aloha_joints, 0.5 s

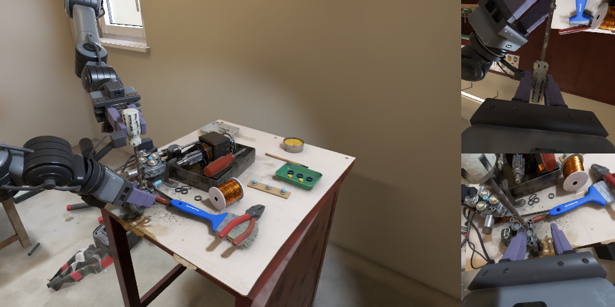R joints -12 -11 -1 79 -59 -48 146, 304 56 57, 5 72 -70, 100 -8 -2, 50. L joints -47 11 -26 115 10 8 -8, 288 73 205, 92 -31 -26, 32 95 0, 28. Torso joints 627. Base. Camera 768 -255 440, -51 72 -47, 81 59 1
[-0.818, 0.184, -0.456, 2.006, 0.173, 0.141, -0.148, 0.30, -0.201, -0.185, -0.025, 1.386, -1.033, -0.838, 2.553, 0.53, 0.627, 0.000, 0.000, 0.000]

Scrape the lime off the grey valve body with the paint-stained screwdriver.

[-0.793, 0.170, -0.459, 1.945, 0.171, 0.173, -0.144, 0.00, -0.209, -0.179, -0.040, 1.385, -0.990, -0.832, 2.520, 0.53, 0.627, 0.000, 0.000, 0.000]
